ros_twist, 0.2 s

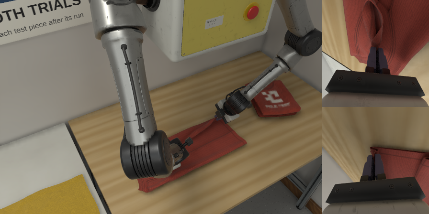R 104 -223 36, 47 1 -88, -88 -2 -47, 5. L 2 127 50, 47 1 -88, -88 -3 -47, 4. Base. Camera -585 457 998, 63 -35 -70, -48 -88 0

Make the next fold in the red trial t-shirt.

right_twist: {linear: {x: 0.000, y: -0.002, z: -0.013}, angular: {x: 0.00, y: 0.00, z: 0.00}}
right_gripper: {position: 0.007}
left_twist: {linear: {x: -0.006, y: -0.003, z: -0.046}, angular: {x: 0.00, y: 0.00, z: 0.00}}
left_gripper: {position: 0.006}
cmd_vel: {linear: {x: 0.000, y: 0.000}, angular: {z: 0.00}}
